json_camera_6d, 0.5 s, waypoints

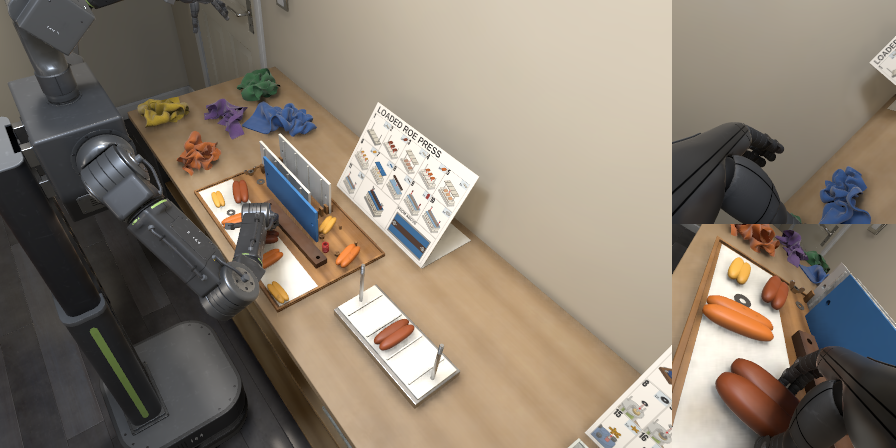R -209 33 1451, 0 70 72, 2 -72 70, 46, tips 13 10 105, 20 69 106, 5 68 105, -8 34 55, -18 33 50. L -365 -586 1459, 17 62 76, -86 47 -19, 81, tips 13 10 103, 18 -89 104, 3 -90 105, -11 -90 102, -24 -88 86. Base. Camera 1082, 0 -70 -71
{"right": {"position": [-0.209, 0.033, 1.451], "rotation": [-1.000, -0.012, 0.014, 0.018, -0.715, 0.698], "gripper": 0.046, "thumb": [0.013, 0.010, 0.105], "index": [0.020, 0.069, 0.106], "middle": [0.005, 0.068, 0.105], "ring": [-0.008, 0.034, 0.055], "little": [-0.018, 0.033, 0.050]}, "left": {"position": [-0.365, -0.586, 1.459], "rotation": [0.473, 0.626, -0.620, -0.864, 0.467, -0.188], "gripper": 0.081, "thumb": [0.013, 0.010, 0.103], "index": [0.018, -0.089, 0.104], "middle": [0.003, -0.090, 0.105], "ring": [-0.011, -0.090, 0.102], "little": [-0.024, -0.088, 0.086]}, "base": [0.000, 0.000, 0.000]}

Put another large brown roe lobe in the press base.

{"right": {"position": [-0.208, 0.023, 1.438], "rotation": [-0.999, -0.025, 0.026, 0.036, -0.714, 0.699], "gripper": 0.029, "thumb": [0.013, 0.018, 0.103], "index": [0.020, 0.064, 0.105], "middle": [0.005, 0.064, 0.104], "ring": [-0.008, 0.034, 0.051], "little": [-0.017, 0.033, 0.046]}, "left": {"position": [-0.365, -0.586, 1.459], "rotation": [0.473, 0.627, -0.619, -0.864, 0.466, -0.188], "gripper": 0.081, "thumb": [0.013, 0.010, 0.103], "index": [0.018, -0.089, 0.104], "middle": [0.003, -0.090, 0.105], "ring": [-0.011, -0.090, 0.102], "little": [-0.024, -0.088, 0.086]}, "base": [0.000, 0.000, 0.000]}
